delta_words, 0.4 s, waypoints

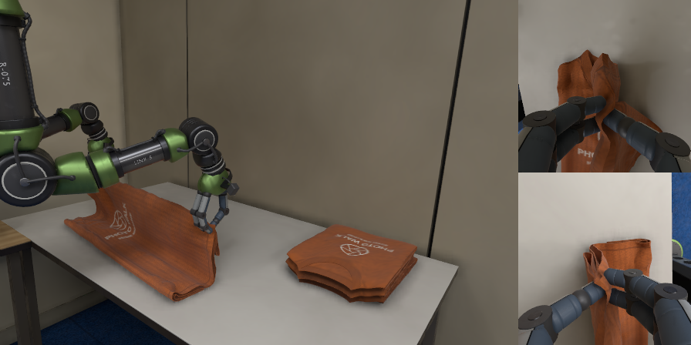R -112 355 866, -11 99 -11, -67 -16 -72, 0, tips 0 -7 142, 12 7 144, -12 8 144. L -567 355 1293, -11 99 -11, 68 16 72, 0, tips 0 6 142, 12 -7 144, -12 -7 144. Base. Camera 510, 1 24 97, 100 -4 0

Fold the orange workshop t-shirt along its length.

R left 21 up 31 near 23 tipnear 2 tipleft 2t500523486i500482491m500481491 L left 22 up 30 near 22 tipnear 2 tipleft 2t500478486i500518491m500518491
